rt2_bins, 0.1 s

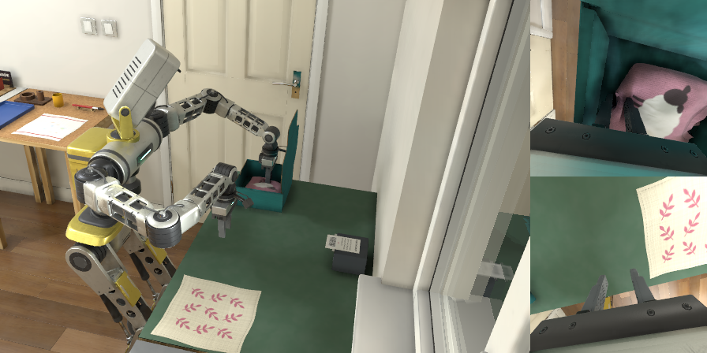R 403 -65 152, 0 1 -100, -5 -100 -1, 41. L 428 491 30, 0 0 -100, 1 -100 0, 21. Base. Camera 783 -1314 1124, -17 84 -51, 97 23 5

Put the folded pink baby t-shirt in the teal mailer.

0 128 128 128 128 128 128 160 128 129 133 128 128 128 205 128 128 128
